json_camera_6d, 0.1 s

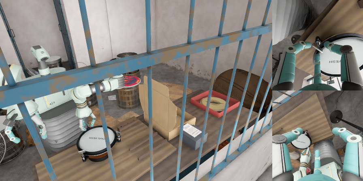R -394 161 643, 7 88 46, -93 -11 35, 91, tips 0 -54 146, 47 27 147, -47 26 147. L -313 225 1066, 6 88 46, 94 -20 26, 41, tips 0 29 147, 24 -14 146, -24 -15 147. Base. Camera 822, -6 -88 -46
{"right": {"position": [-0.394, 0.161, 0.643], "rotation": [-0.362, 0.454, -0.814, -0.930, -0.115, 0.349], "gripper": 0.091, "thumb": [0.000, -0.054, 0.146], "index": [0.047, 0.027, 0.147], "middle": [-0.047, 0.026, 0.147]}, "left": {"position": [-0.313, 0.225, 1.066], "rotation": [-0.323, -0.423, 0.847, 0.945, -0.197, 0.262], "gripper": 0.041, "thumb": [0.000, 0.029, 0.147], "index": [0.024, -0.014, 0.146], "middle": [-0.024, -0.015, 0.147]}, "base": [0.000, 0.000, 0.000]}

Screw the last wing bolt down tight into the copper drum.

{"right": {"position": [-0.393, 0.161, 0.643], "rotation": [-0.362, 0.454, -0.814, -0.930, -0.115, 0.349], "gripper": 0.092, "thumb": [0.000, -0.054, 0.146], "index": [0.047, 0.027, 0.147], "middle": [-0.047, 0.026, 0.147]}, "left": {"position": [-0.312, 0.225, 1.066], "rotation": [-0.323, -0.423, 0.847, 0.945, -0.197, 0.262], "gripper": 0.035, "thumb": [0.000, 0.023, 0.147], "index": [0.020, -0.011, 0.146], "middle": [-0.019, -0.012, 0.147]}, "base": [0.000, 0.000, 0.000]}
